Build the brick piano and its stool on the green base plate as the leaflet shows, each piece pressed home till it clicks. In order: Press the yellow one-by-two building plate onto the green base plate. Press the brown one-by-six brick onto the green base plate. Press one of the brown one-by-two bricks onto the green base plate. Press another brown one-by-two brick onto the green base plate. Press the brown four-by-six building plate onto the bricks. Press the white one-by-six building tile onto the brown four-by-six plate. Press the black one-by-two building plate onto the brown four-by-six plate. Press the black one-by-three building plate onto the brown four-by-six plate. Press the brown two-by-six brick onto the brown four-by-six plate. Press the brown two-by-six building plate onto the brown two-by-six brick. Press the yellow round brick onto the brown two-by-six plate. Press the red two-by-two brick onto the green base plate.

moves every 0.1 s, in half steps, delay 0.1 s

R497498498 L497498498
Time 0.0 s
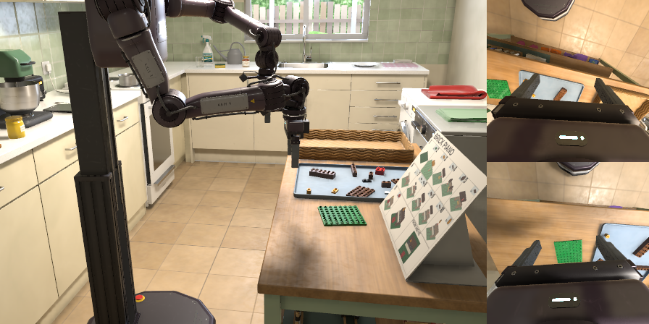C519 R537608569500600500500500600110e449563555 L521596660500600500500500600110e477498711

B500501498
B500503493
L498498499 B500506486
B501509479
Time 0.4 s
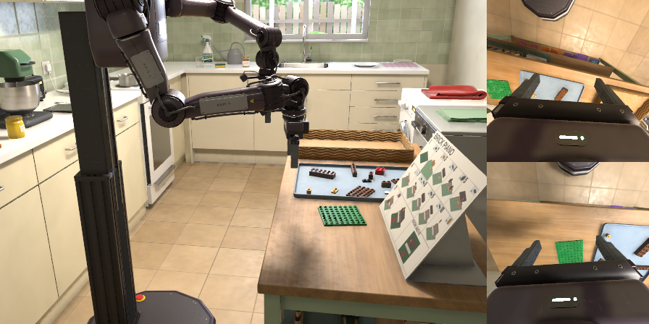C519 R536608568500600500501500600110e448563555 L522596659500600500501500600110e478498711

B501511472
B501514466
B501517459
B501519453
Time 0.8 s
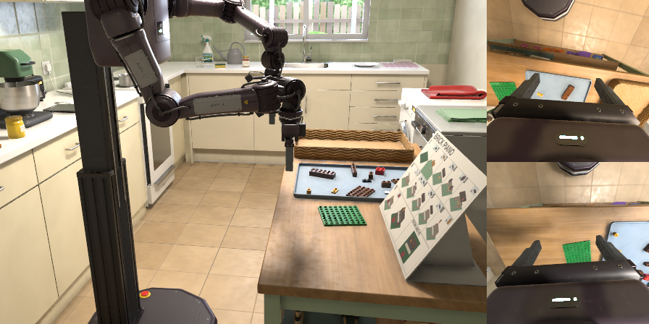C519 R533608562500600500510500599110e444563557 L527596653500600500510500599110e487498710

B502521448
B502524443
B502526437
B503528433
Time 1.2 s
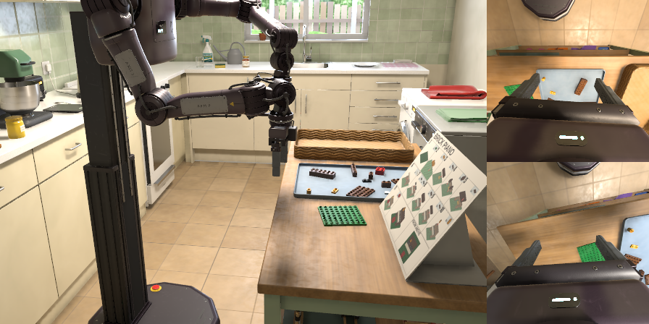C519 R525608551500600500527500596110e437563561 L535596642500600500527500596110e504498705

B503529430
B503530426
B503531423
B504533421
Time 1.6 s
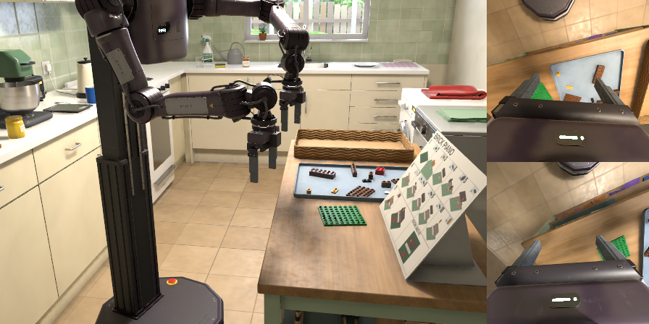C519 R512608538500600500548500588110e429563567 L542596625500600500548500588110e525498693

B504533419
B504533418
B504534418
B504534418
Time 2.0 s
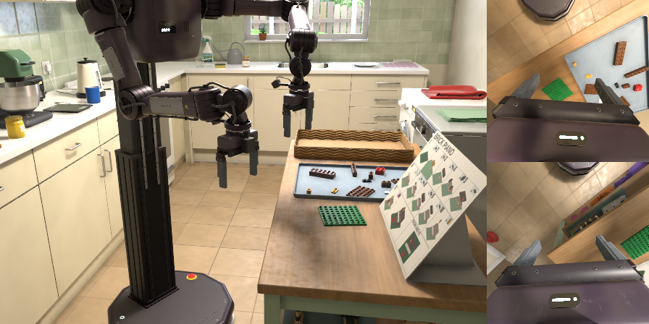C519 R494608528500600500568500573110e421563577 L545596605500600500568500573110e546498675

B503533418
B503533420
B503532422
B504531424
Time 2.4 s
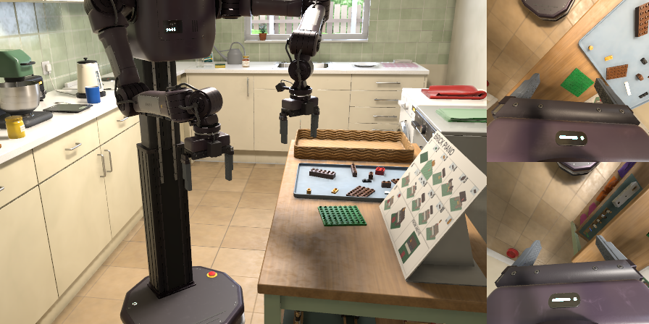C519 R475608523500600500584500554110e416563589 L543596585500600500584500554110e561498652

B503530427
B503529431
B503527435
B502525439
